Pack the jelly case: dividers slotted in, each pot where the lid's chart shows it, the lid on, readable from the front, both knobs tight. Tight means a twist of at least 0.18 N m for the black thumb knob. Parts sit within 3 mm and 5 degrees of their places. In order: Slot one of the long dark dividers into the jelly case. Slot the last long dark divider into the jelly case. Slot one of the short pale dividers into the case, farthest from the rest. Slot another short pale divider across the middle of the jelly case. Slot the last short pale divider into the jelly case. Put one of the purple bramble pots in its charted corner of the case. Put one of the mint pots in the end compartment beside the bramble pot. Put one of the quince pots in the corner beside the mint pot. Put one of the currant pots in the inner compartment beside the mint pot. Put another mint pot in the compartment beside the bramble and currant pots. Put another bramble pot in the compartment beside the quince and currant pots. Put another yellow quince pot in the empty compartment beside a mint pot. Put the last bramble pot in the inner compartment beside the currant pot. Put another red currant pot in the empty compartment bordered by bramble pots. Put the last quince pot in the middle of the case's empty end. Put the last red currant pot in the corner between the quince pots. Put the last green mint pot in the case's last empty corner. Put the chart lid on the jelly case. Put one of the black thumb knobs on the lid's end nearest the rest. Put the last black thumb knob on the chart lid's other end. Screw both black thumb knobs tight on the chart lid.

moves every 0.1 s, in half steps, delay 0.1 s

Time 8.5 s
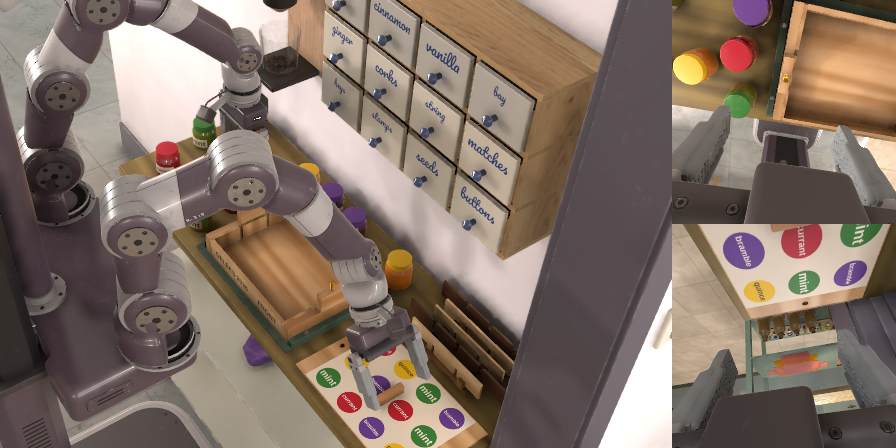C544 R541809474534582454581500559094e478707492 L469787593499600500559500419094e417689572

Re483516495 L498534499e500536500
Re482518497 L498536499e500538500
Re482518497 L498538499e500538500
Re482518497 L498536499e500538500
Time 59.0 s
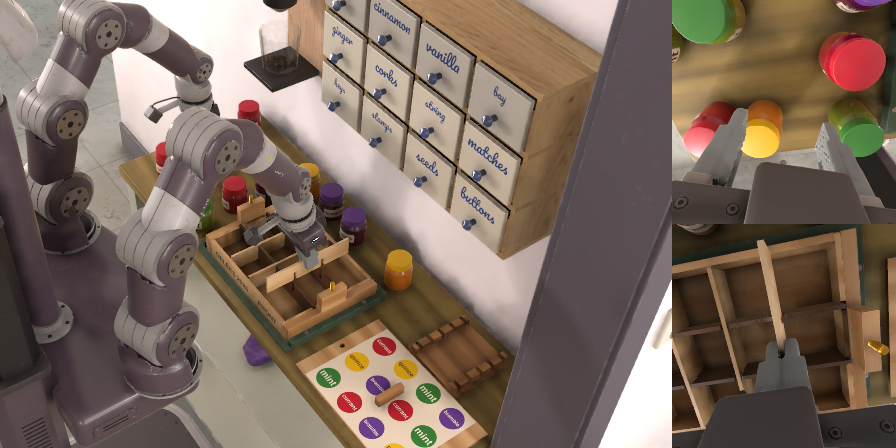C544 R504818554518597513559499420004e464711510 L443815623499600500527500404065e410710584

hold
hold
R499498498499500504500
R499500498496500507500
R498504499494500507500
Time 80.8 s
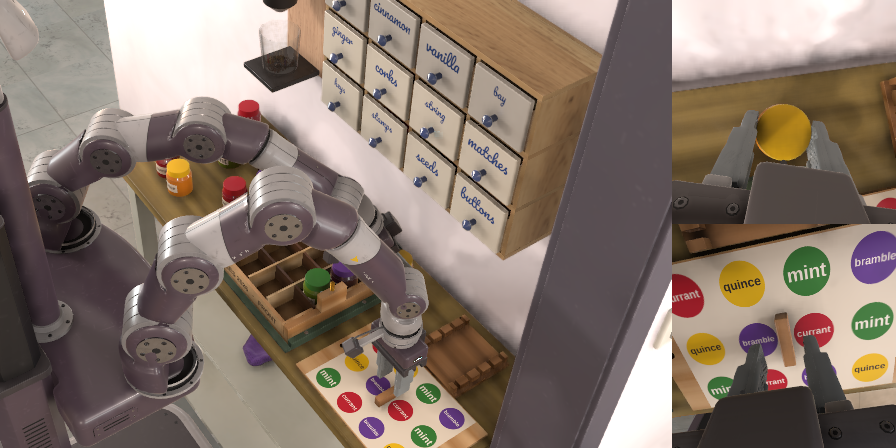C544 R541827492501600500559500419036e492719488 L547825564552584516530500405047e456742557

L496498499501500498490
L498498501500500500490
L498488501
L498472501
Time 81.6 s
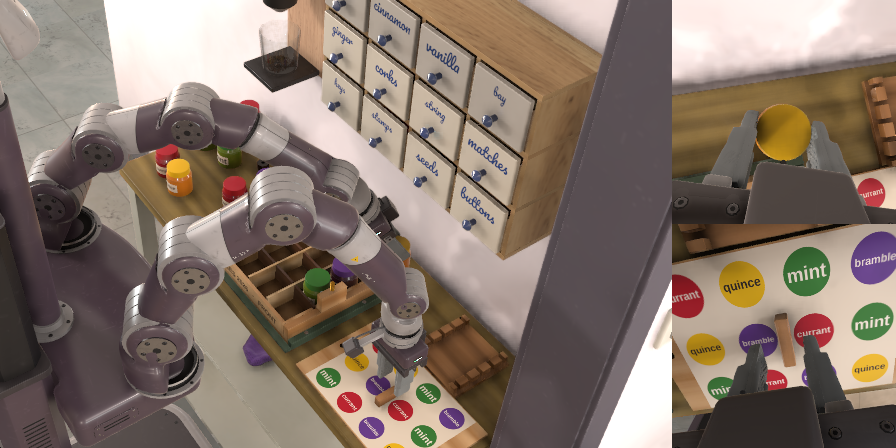C544 R541827492500600500559500419036e492719488 L544812562553583515528500404047e452735557

L418438458500512500500
L408454451500516500500
L404464450499518502500
L402468450499518502500
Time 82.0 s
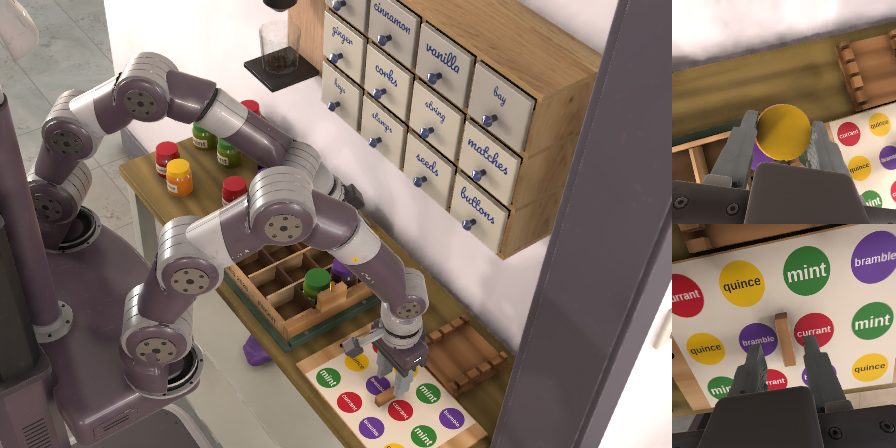C544 R541827492500600500559500419036e492720488 L526800552555583510517500401047e436719555

L400478449499518502500
L396492448499520502500
L402518456499524502500
L415548470499528502500
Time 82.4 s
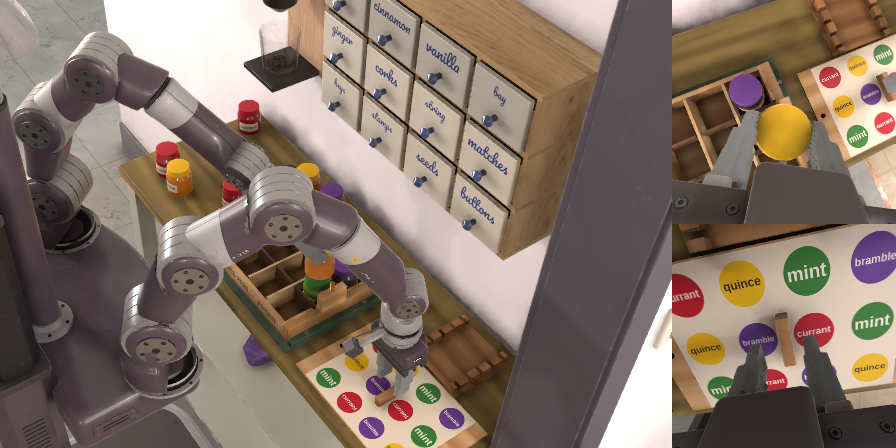C544 R541827492500600500559500419036e492720488 L505796541555583502503500400047e419710554

L438562483499526502500
L466554495500516500500
L484536500500510500500
L492514500
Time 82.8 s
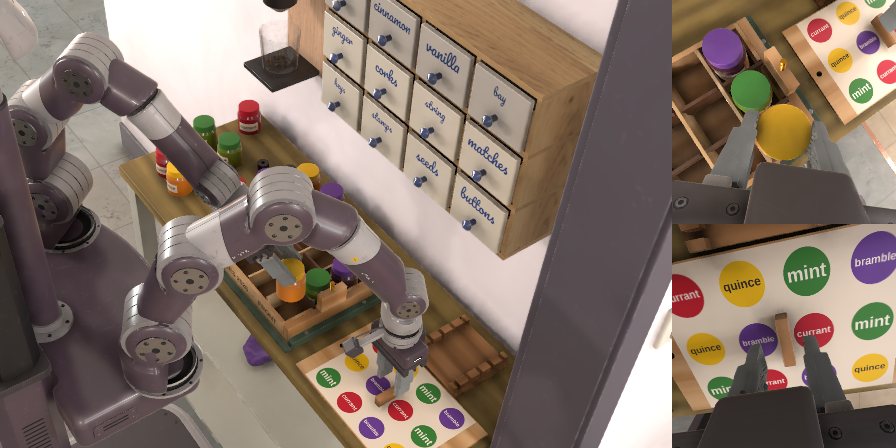C544 R541827492501600500559500419036e492720488 L495808538555584493487500401047e414711554

hold
hold
L498508499
L500520500
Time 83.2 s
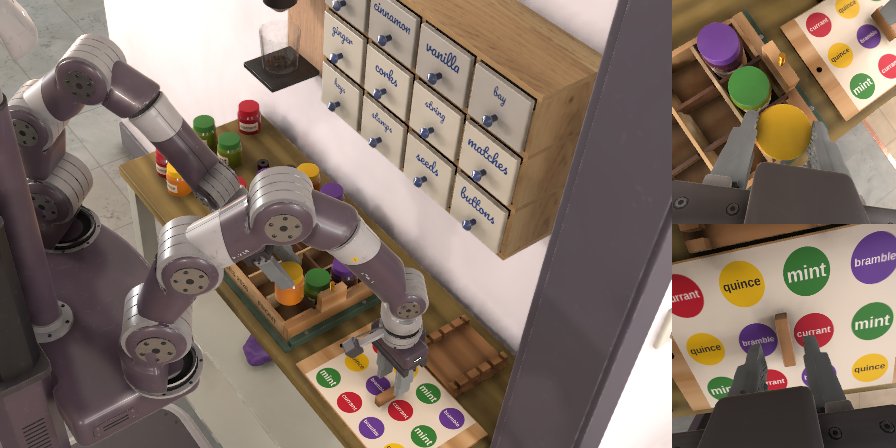C544 R541827492501600500559500419036e492720488 L494810538554584492486500401047e415712554

L498526499
L498528501
L498538501
L496544501
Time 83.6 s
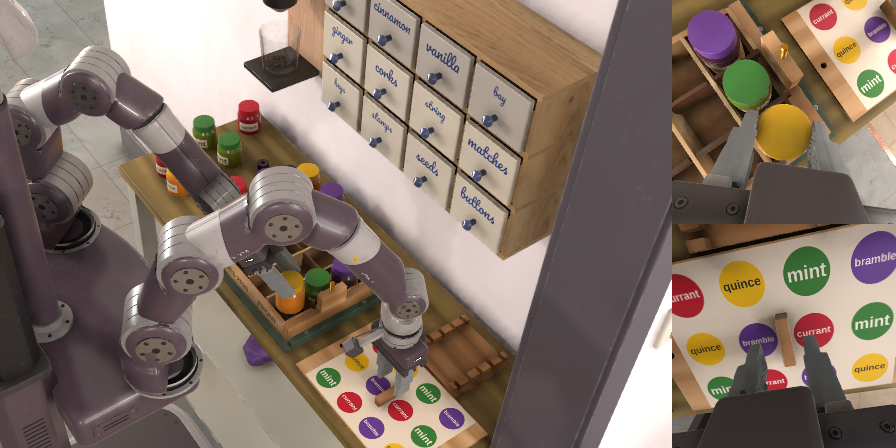C544 R541827492501600500559500419036e492720488 L495816538554584492486500401047e416717554

L496534499
L496518499
L496506501
L498500501
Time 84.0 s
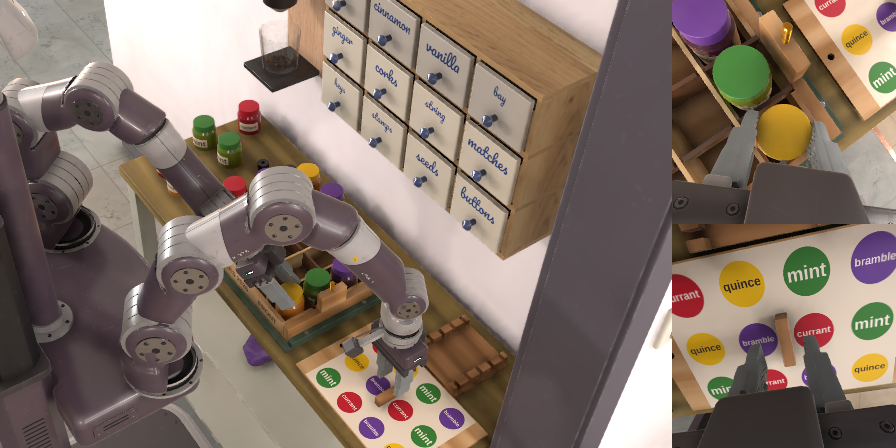C544 R541827492501600500559500419036e492720488 L494823538554584492486500401047e416724554

hold
hold
L498502501500500500511
hold
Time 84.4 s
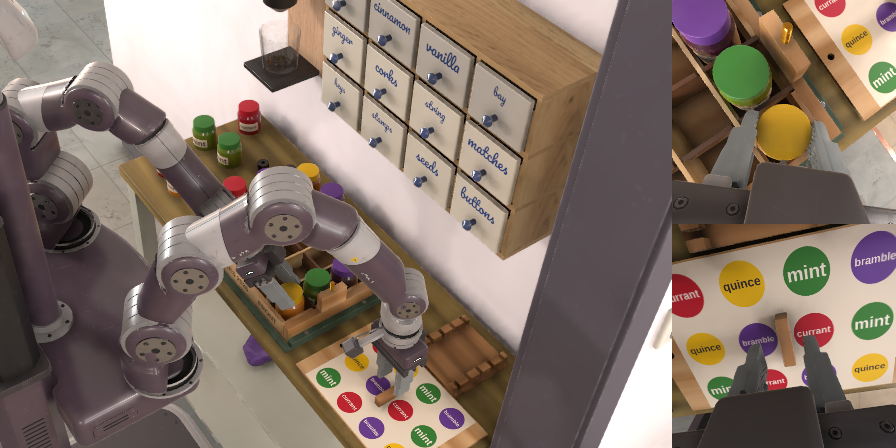C544 R541827492501600500559500419036e492720488 L494823538554584492486500401047e416724554

hold
hold
L498488501
L498470499
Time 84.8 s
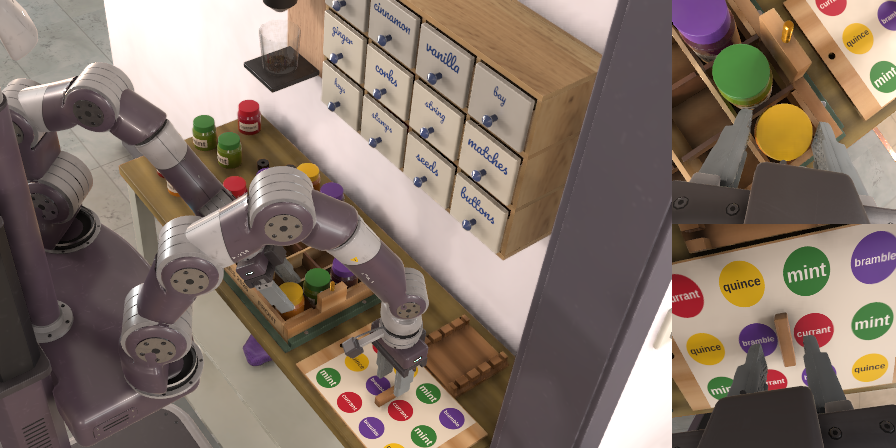C544 R541827492501600500559500419036e492720488 L494823538554584492486500401058e417725554

L494452515499494502500
L486438542501482504500
L479438567502472507500
Re500502500 L473448580501464511500e474454518
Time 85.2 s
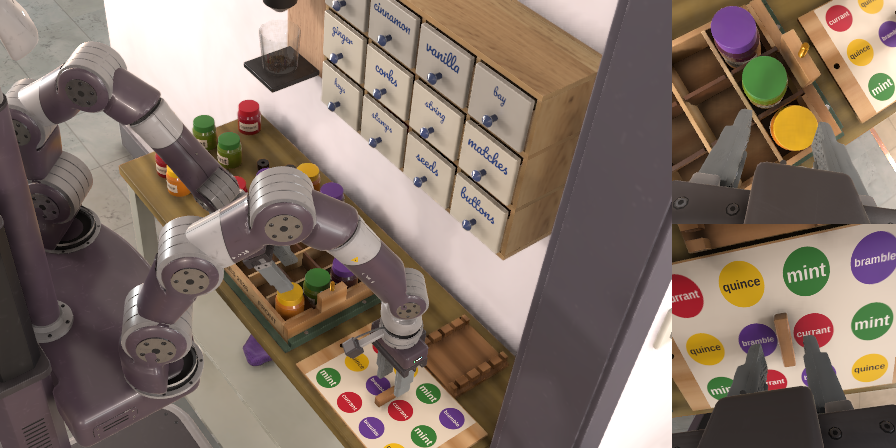C544 R541827492501600500559500419036e492720488 L492811546552585499498500400058e413713556

L474456586499462510500
L473462588499462510500
L471464587499462510500
L472464586499460510500
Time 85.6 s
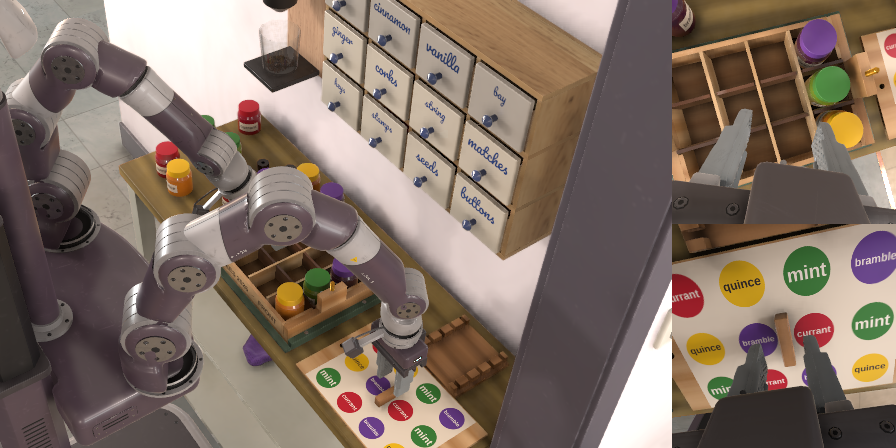C544 R541827492501600500559500419036e492720488 L486803564544589511525499403058e407707560

L470468585499460510500
L468476584497460510500
L466484584497462510500
L465494581495462509500
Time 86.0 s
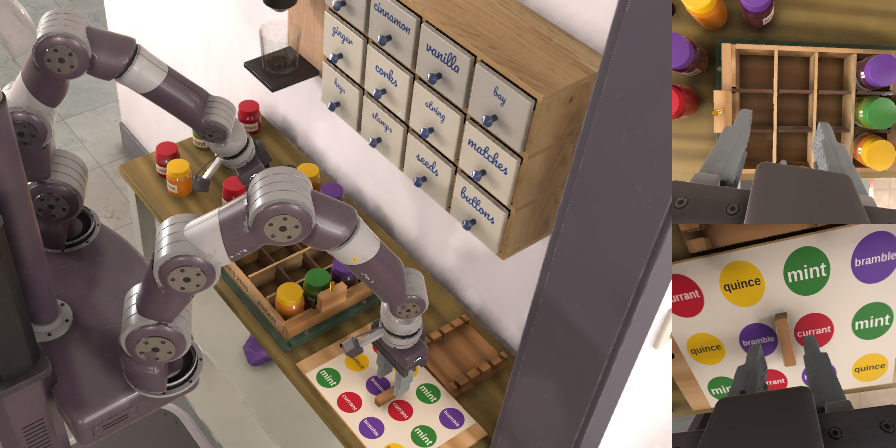C544 R541827492501600500559500419036e492720488 L481798579535592519549499413058e404706562

L463506579495460509500
L462516577495460509500
L460528574496462507500
L457542573494462507500
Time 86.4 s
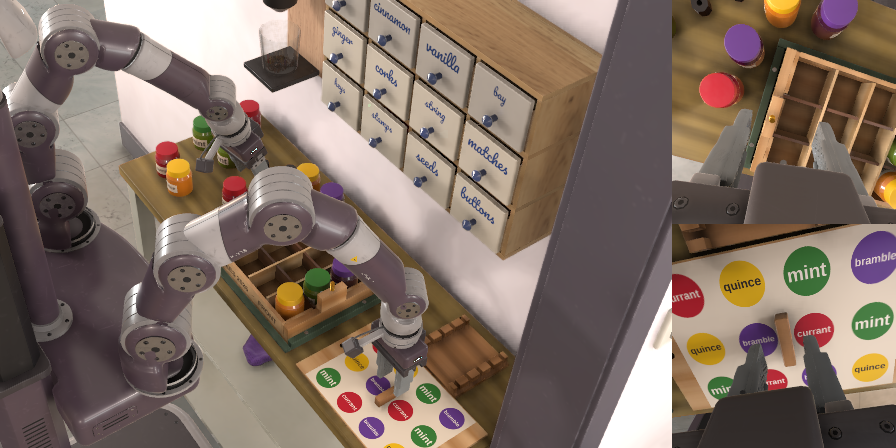C544 R541827492501600500559500419036e492720488 L474800596523595523571500430058e405706565

L455554570494462507500
L454564568494462507500
L459558557495468505500
L470542539497476503500
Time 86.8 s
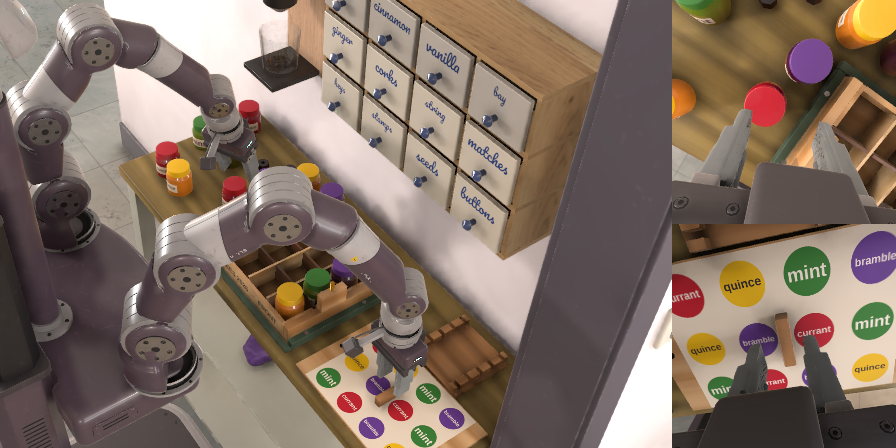C544 R541827492501600500559500419036e492720488 L464813612511597522589500454058e413710574

L481524524499486502500
L489510509500494500500
hold
hold
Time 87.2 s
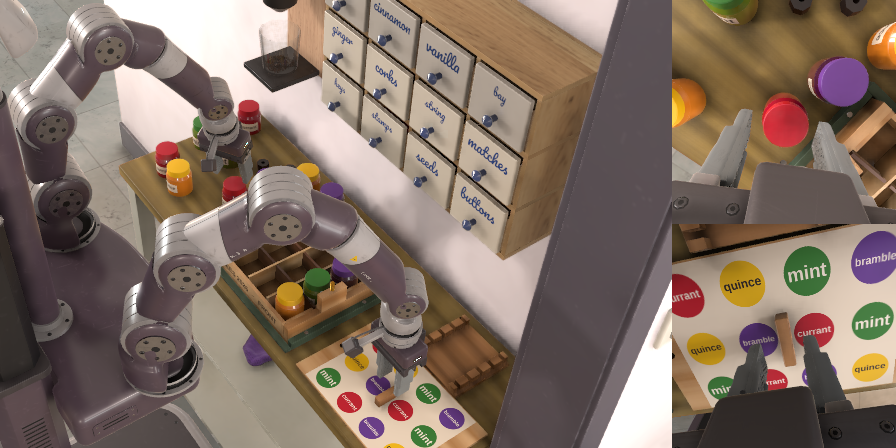C544 R541827492501600500559500419036e492720488 L461817614509597522592500460058e414712576

hold
Re494508500 L501516496500500500507e504516501
L502532492
L500538494
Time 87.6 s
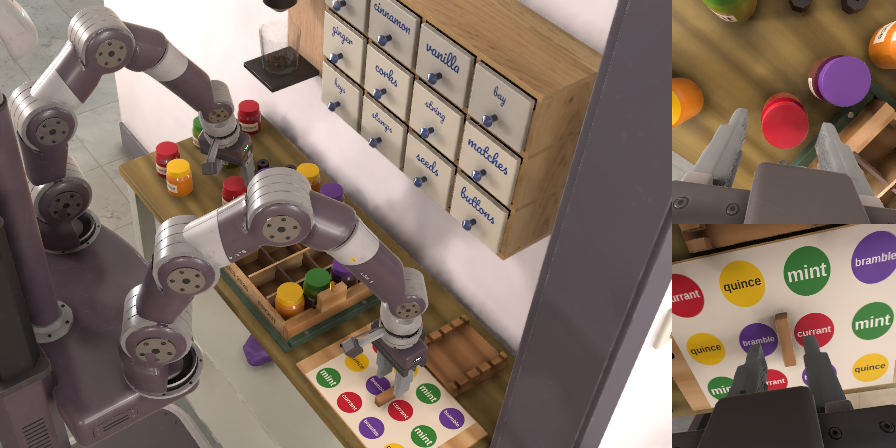C544 R541828492501600500559500419036e492720488 L462820614509597522591500460065e415713576

L499534498
L498522499
L498506499
hold
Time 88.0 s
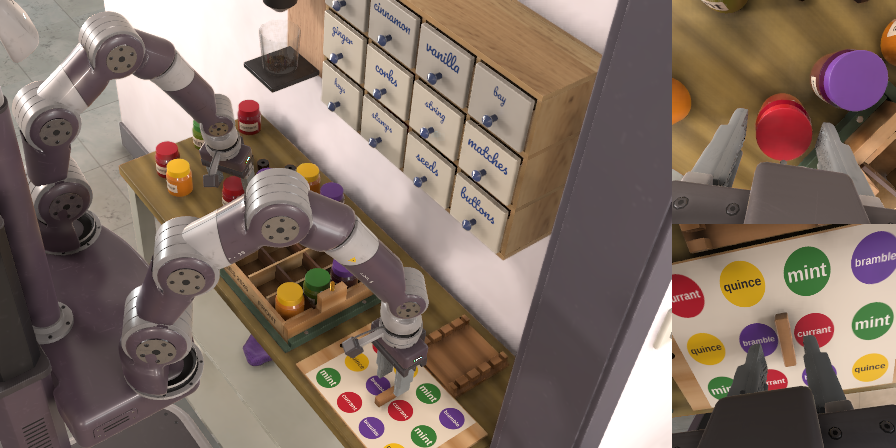C544 R541827492501600500559500419036e491721488 L462826613509597522592500460065e418716578

hold
L498498499500500500460
L498498499500500500460
L498500499500500500460
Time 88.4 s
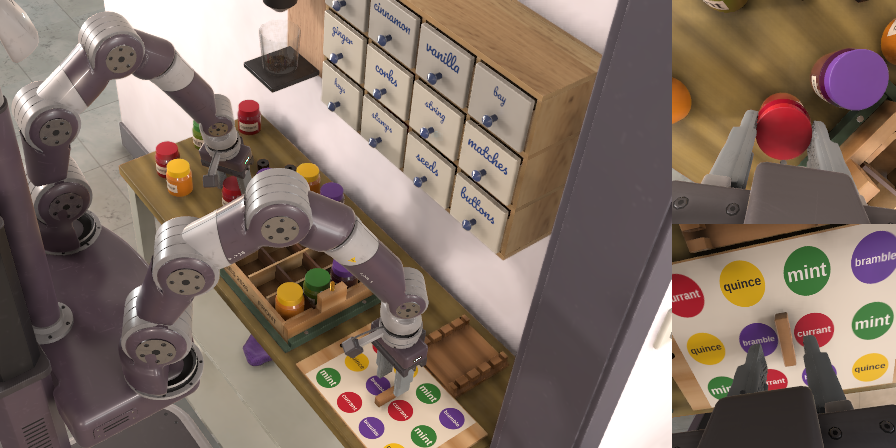C544 R541827492501600500559500419036e491721488 L462825613509597522592500460047e418716578

L498498501500500500490
L498498501500500500490
L500500500500500500490
L500496500
L498482499
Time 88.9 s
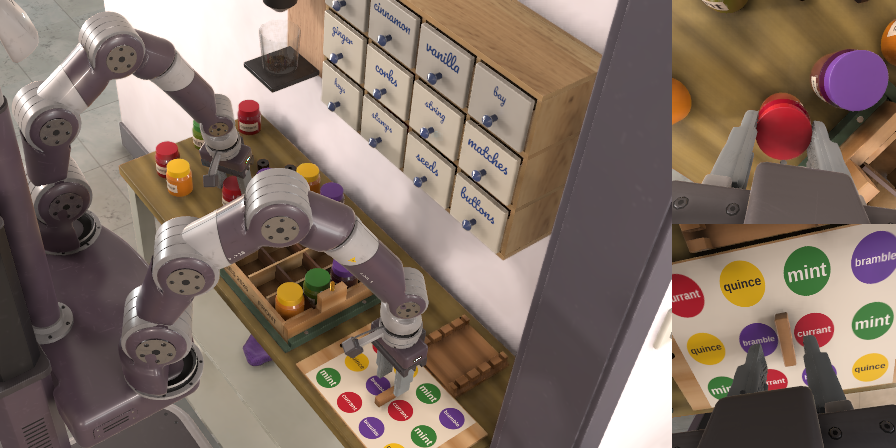C544 R541827492501600500559500419036e491721488 L462825613509597522592501460047e418716578

L498460499
L501432496500504500500
L506408493500506500500
L515396483500514500500
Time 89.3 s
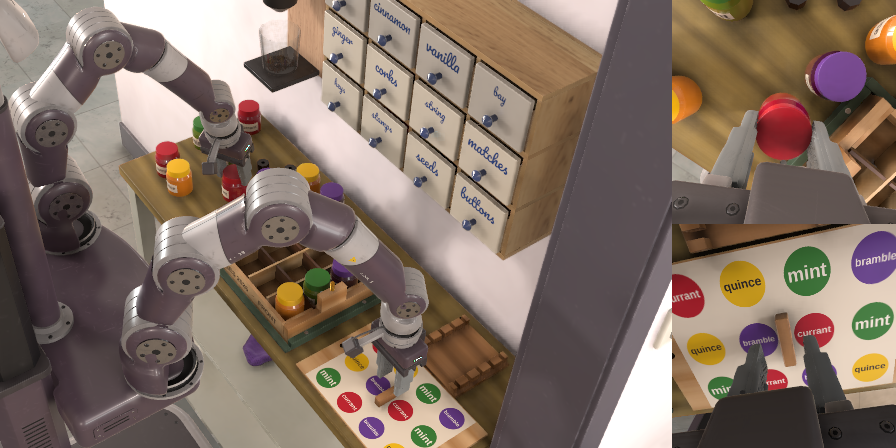C544 R541827492501600500559500419036e491721488 L462815613509597522591501458047e414713575

L526402474500522500500
L539424465500530500500
L545448459498536499500
L546468455498538499500
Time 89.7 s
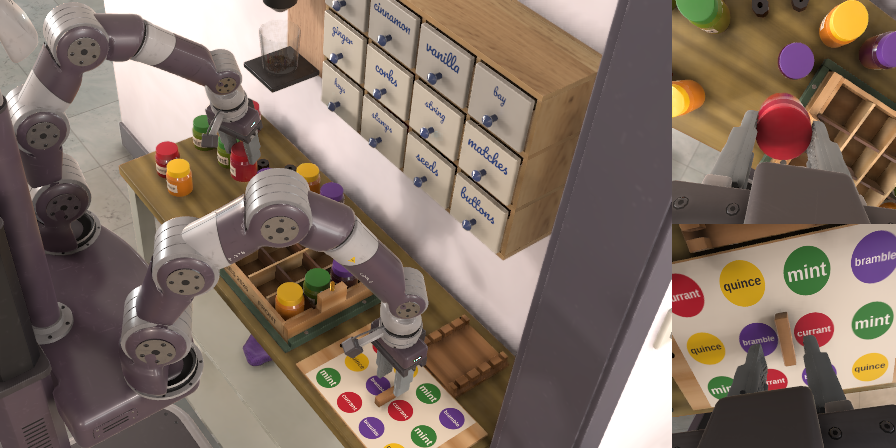C544 R541827492501600500559500419036e491721488 L469797607513597520582501442047e407707570

L542480454500538500500
L539488451501538498500
L539494449501538498500
L537500448500538500500
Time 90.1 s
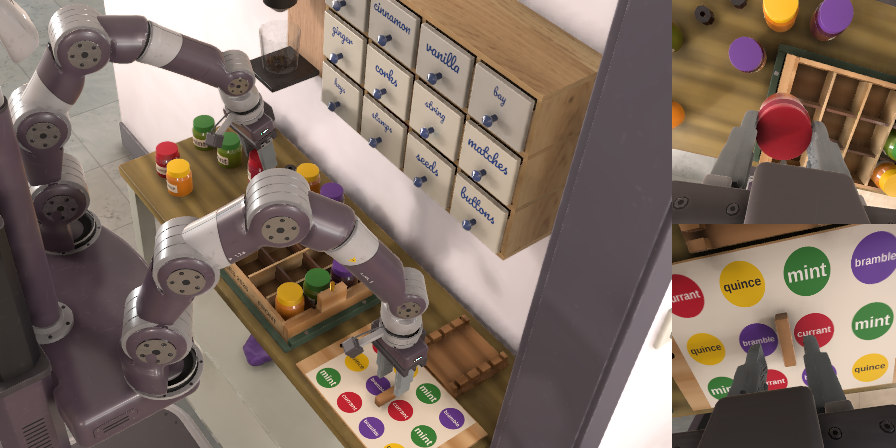C544 R541827492501600500559500419036e491721488 L478793597518597515562501422047e409707568

L534506445498540499500
L532512445498540499500
L531518442500538500500
L529524442501538498500
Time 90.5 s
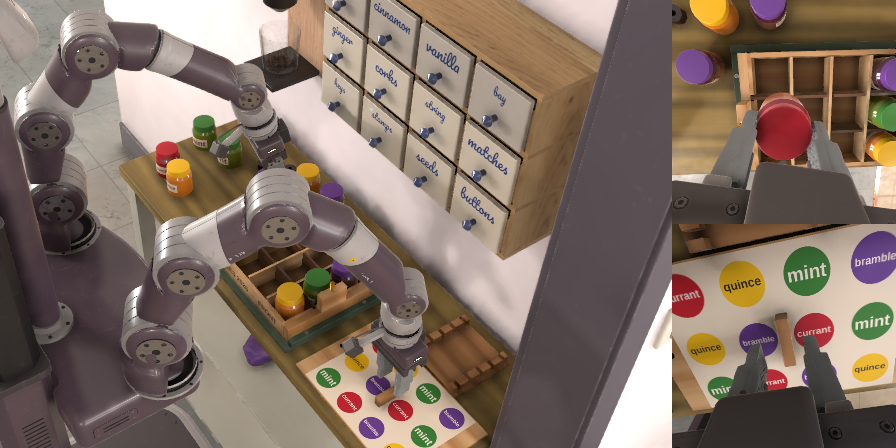C544 R541827492501600500559500419036e491721488 L486795585521597509537501407047e413708566

L527528441499538498500
L525530441498538499500
L525534441498538499500
L522536444500536500500
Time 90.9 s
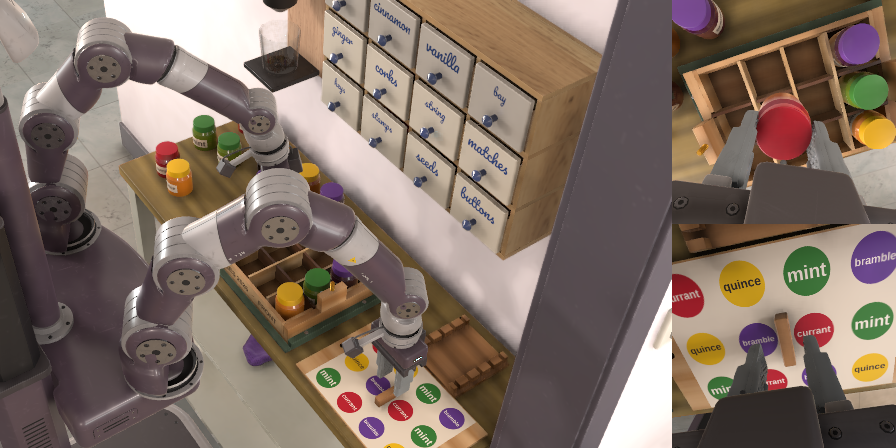C544 R541827492501600500559500419036e491721488 L493801572523597503510500400047e419711564

L517534447500534500500
L514530458499528498500
L509522469499518498500
L503512482500510500500
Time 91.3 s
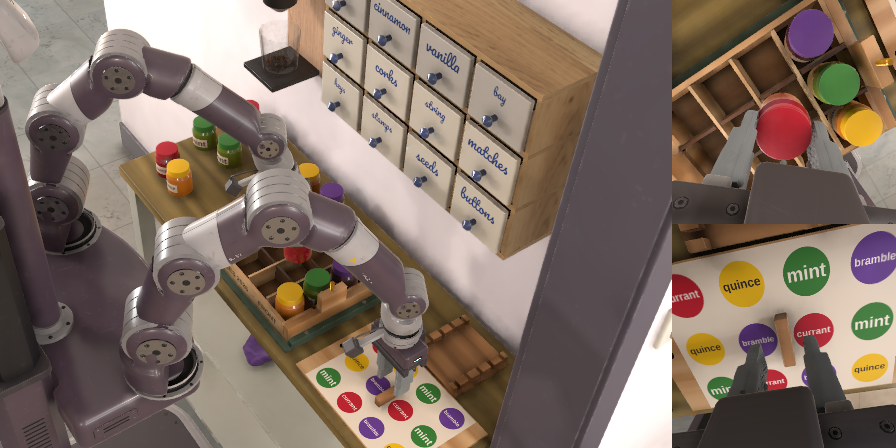C544 R541827492501600500559500419036e491721488 L497809562523597497487500401047e425714562

hold
hold
hold
L496508499
L497518497
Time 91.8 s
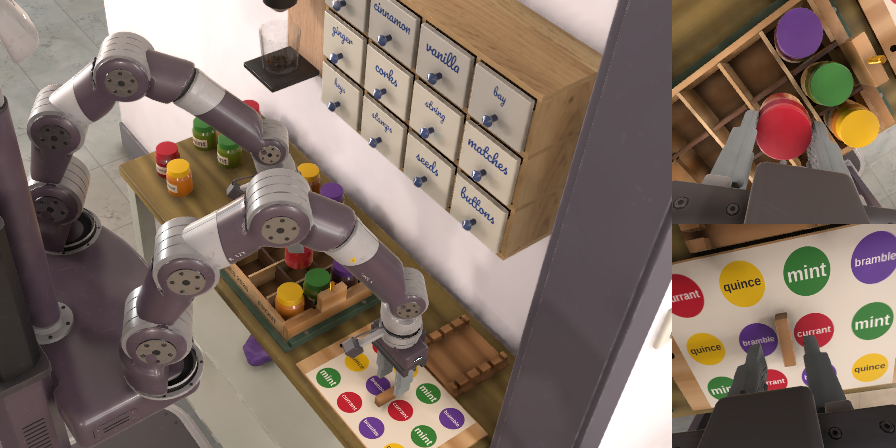C544 R541827492501600500559500419036e491721488 L497810561523597497485500401047e427715561

L497526497
L499530498
L498538499
L496542501
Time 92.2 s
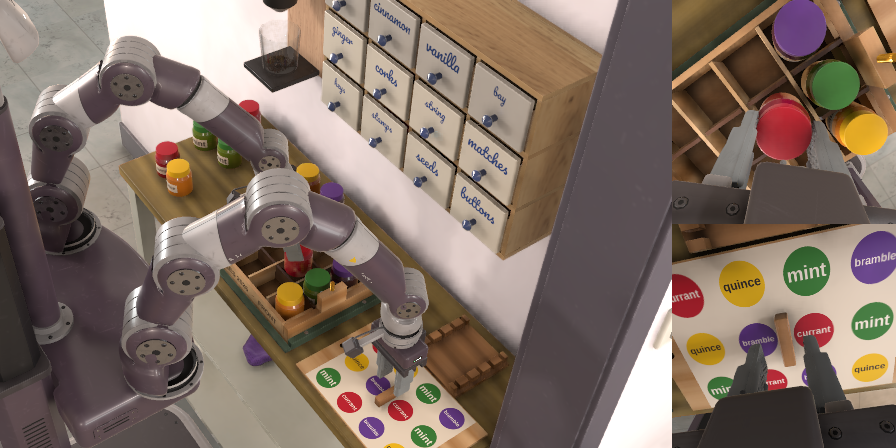C544 R541827492501600500559500419036e491721488 L497816560522597497485500401047e429717561

L496534501
L498520499
hold
hold
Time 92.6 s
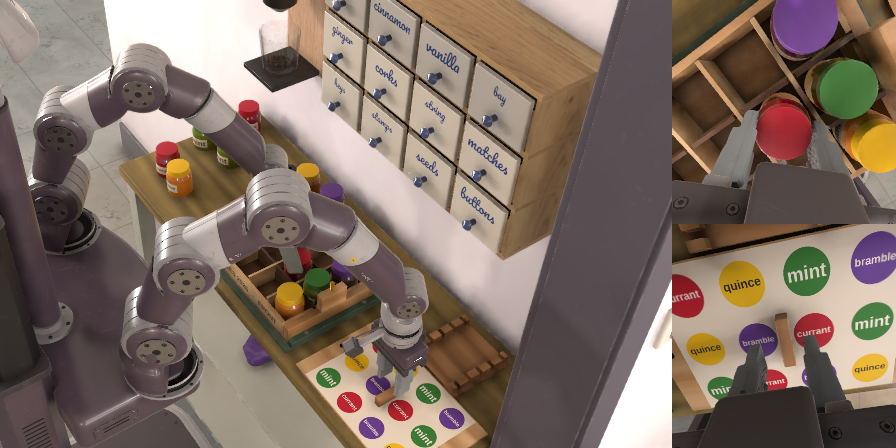C544 R541827492501600500559500419036e491721488 L497823560523597497485500401047e433720561

hold
L498500501500500500510
hold
hold
hold
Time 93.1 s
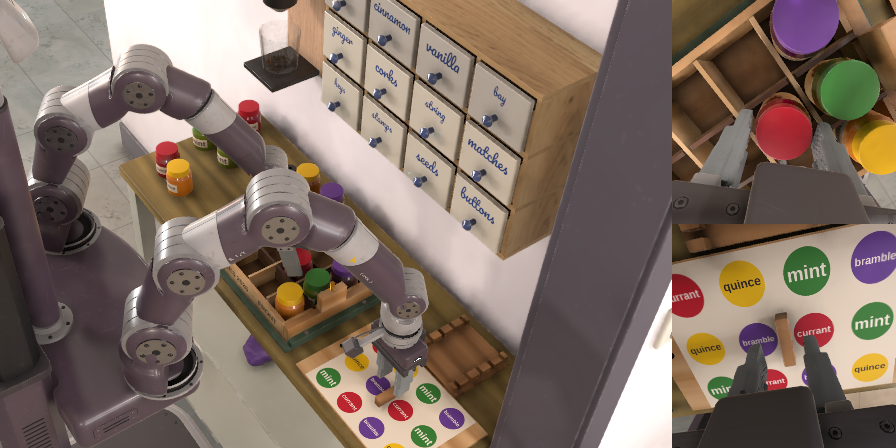C544 R541827492501600500559500419036e491721488 L497824560523597497485500401057e433720561

L498488499
L498472499
L487456517501496498500
L470444546499490498500
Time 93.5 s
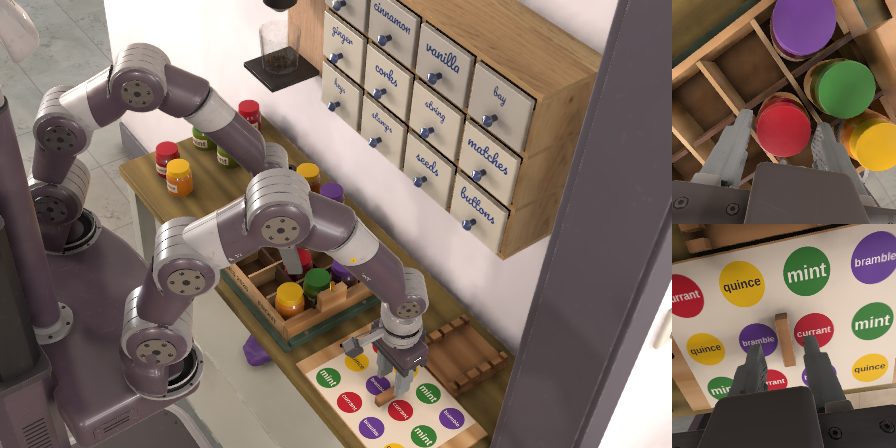C544 R541827492501600500559500419036e491721488 L497821560523597497485500401057e432719561

L455444570499482498500
L447452585501478498500
L445460591501478498500
L444466594501478498500
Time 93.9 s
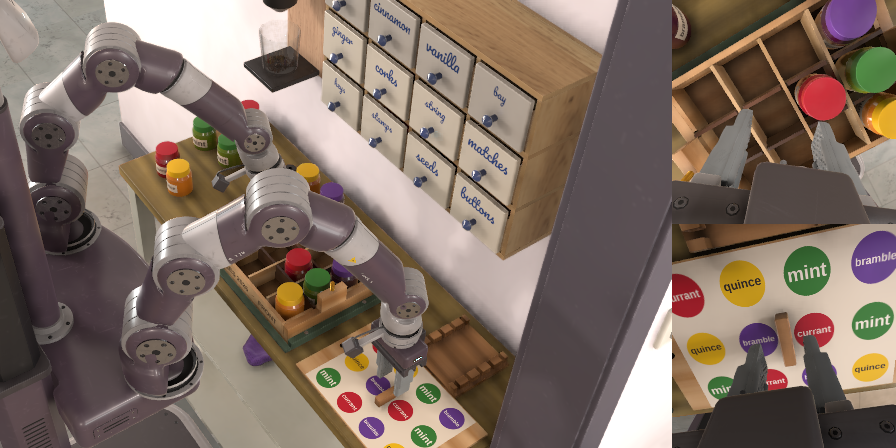C544 R541827492501600500559500419036e491721488 L489810573525597499496500400057e420712565

L442472596502476499500
L441478598502476499500
L443484598502476499500
L443490600502476499500
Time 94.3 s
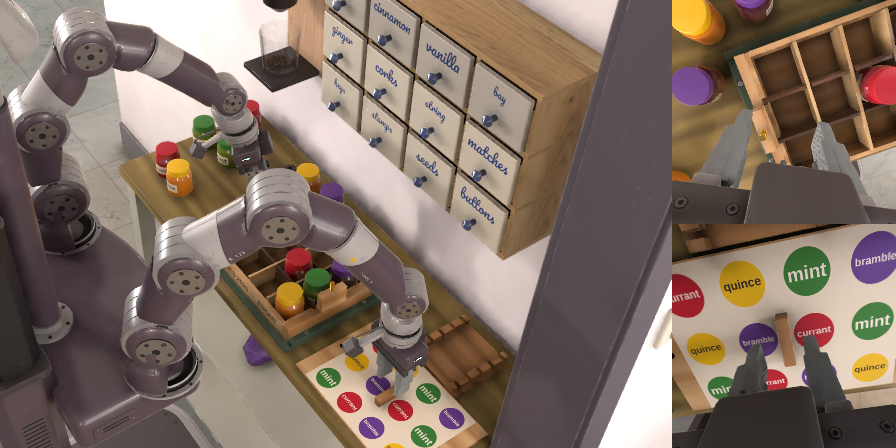C544 R541827492501600500559500419036e491721488 L477804593527596503513499401057e409709569

L442496602502476499500
L442500602502476499500
L444506603502476499500
L445512601502476499500
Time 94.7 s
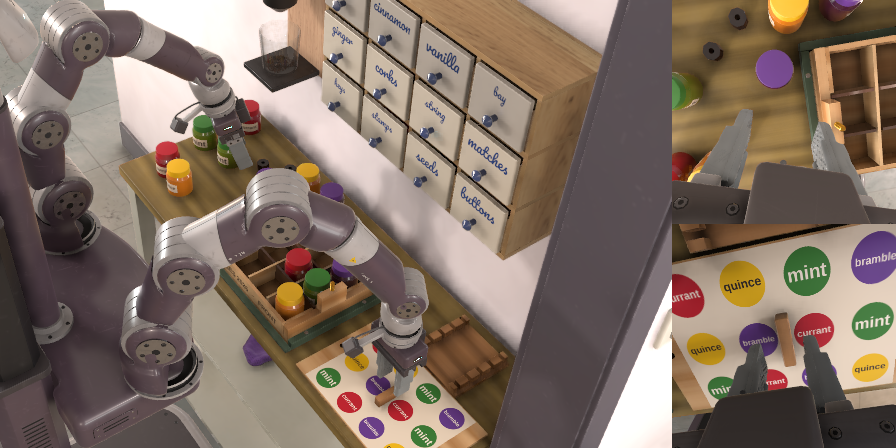C544 R541827492501600500559500419036e491721488 L465803615528596508530499404057e405709574

L445516601502478499500
L447520601504478499500
L447526599504478499500
L448530597504478499500
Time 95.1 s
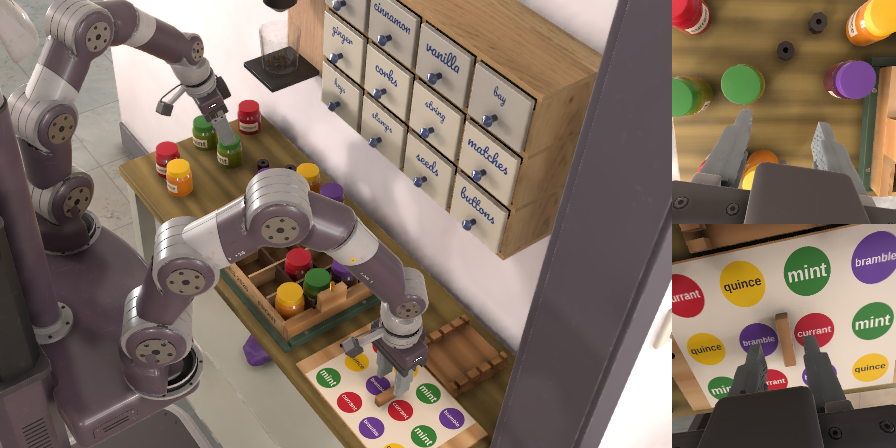C544 R541827492501600500559500419036e491721488 L454806636528595513545499411057e405711583

L451532594502480499500
L455534587502482499500
L462530575504484499500
L469526560504486499500
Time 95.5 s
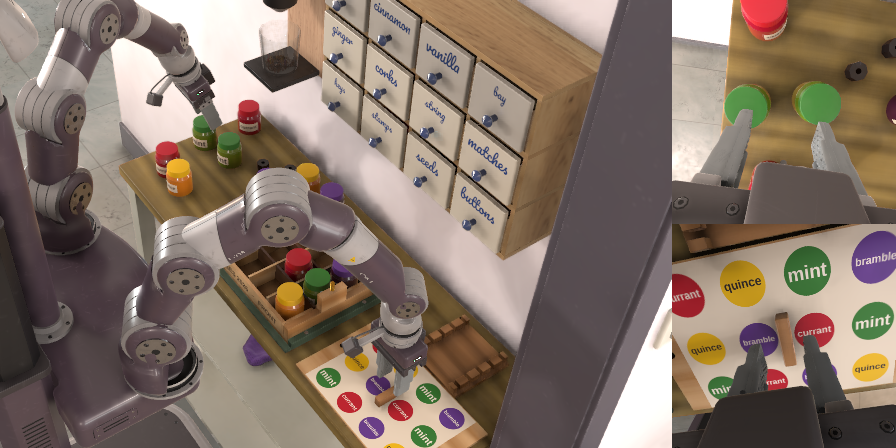C544 R541827492501600500559500419036e491721488 L444813656527595518557499418057e405717596

L479516538502490499500
L489506516
hold
L498500499
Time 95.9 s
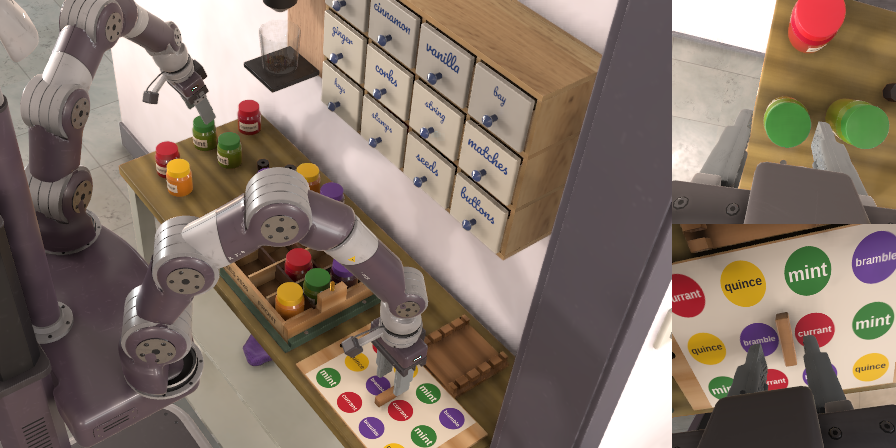C544 R541827492501600500559500419036e491721488 L440817665526594520562500422057e405720602

hold
hold
hold
L501498498
hold
